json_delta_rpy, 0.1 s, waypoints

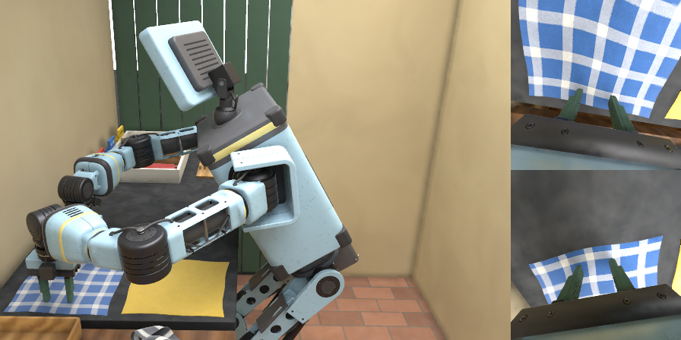R 534 83 829, -1 -1 -100, -99 14 1, 47. L 563 270 828, 0 0 -100, -99 14 0, 47. Base. Camera 236 1327 1569, -14 -92 -36, -99 13 3

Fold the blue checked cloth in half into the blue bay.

{"right": {"position": {"x": 0.0, "y": 0.0, "z": -10.0}, "rotation": {"roll": -0.1, "pitch": -0.1, "yaw": -0.5}}, "left": {"position": {"x": 0.0, "y": 0.0, "z": -10.0}, "rotation": {"roll": 0.2, "pitch": -0.1, "yaw": 0.0}}, "base": {"forward": 0.0, "left": 0.3, "turn_left": 0.0}}
